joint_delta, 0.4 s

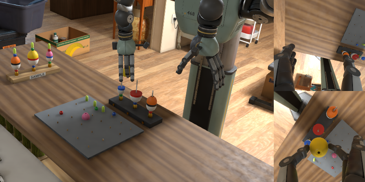R joints 110 47 -114 127 -69 10 136, 407 -181 207, -7 12 -99, 85 53 0, 48, tips 0 -35 145, 23 93 137, 0 31 147, -23 93 138. L joints 132 31 -125 104 -71 32 -113, 527 189 346, 0 0 -100, 0 -100 0, 126, tips 0 76 145, 23 -74 147, 0 -74 147, -23 -74 147. Torso joints 798. Base. Camera 1560 603 844, -75 -47 -46, -57 82 8

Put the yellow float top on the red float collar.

R490487508516508488530485t500504499i500500500m500492498r500502499 L500501500501500500500500 B500500500
